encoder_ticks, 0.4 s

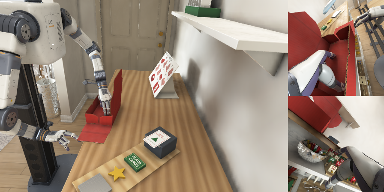R joints -7 29 -91 73 -85 -98 138, 214 -185 757, 74 -10 -67, 66 -10 75, 96, tips 15 -13 123, 24 106 124, 7 106 125, -10 40 66, -21 39 60. L joints 25 45 -78 111 27 -37 12, 336 66 836, 1 -2 -100, -47 88 -2, 96, tips 16 9 123, 24 -105 124, 6 -106 125, -10 -40 66, -21 -39 60. Torso joints 857. Camera 574 -954 1485, 2 89 -46, 100 1 6
1974,2383,1010,2876,1082,934,3619,96,15,-13,123,24,106,124,7,106,125,-10,40,66,-21,39,60,2337,2558,1157,3316,2355,1630,2186,96,16,9,123,24,-105,124,6,-106,125,-10,-40,66,-21,-39,60,857

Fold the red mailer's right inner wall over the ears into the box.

1985,2450,1017,3025,1080,946,3534,96,15,-13,123,24,106,124,7,106,125,-10,40,67,-21,39,60,2340,2553,1155,3306,2360,1618,2187,96,16,8,123,24,-106,124,5,-104,126,-10,-40,66,-21,-39,59,856
